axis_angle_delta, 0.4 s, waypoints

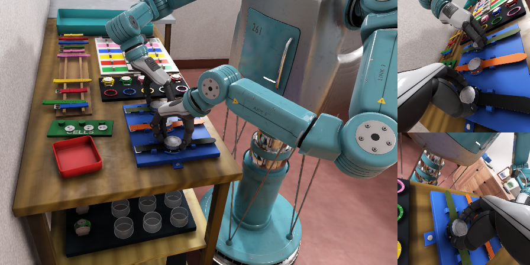R 397 -118 838, 0 0 -100, -50 86 0, 41, tips 15 18 124, 24 75 125, 6 74 125. L 435 57 837, 0 0 -100, -50 87 -1, 41, tips 16 -18 124, 24 -74 125, 6 -74 125. Base. Camera 735 593 1297, -47 -67 -57, -86 51 11

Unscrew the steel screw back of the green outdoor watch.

right position: 0.0 0.0 -0.1; rotation: -0.01 -0.02 -1.00 19.6; gripper: 5.1; thumb: 0.0 -0.5 0.0; index: 0.0 0.5 0.0; middle: 0.0 0.5 0.0
left position: 0.0 0.1 -0.2; rotation: 0.03 -0.01 -1.00 19.4; gripper: 5.3; thumb: 0.0 0.5 0.0; index: 0.0 -0.6 0.0; middle: 0.0 -0.9 0.1
base: 0.0 0.0 0.0
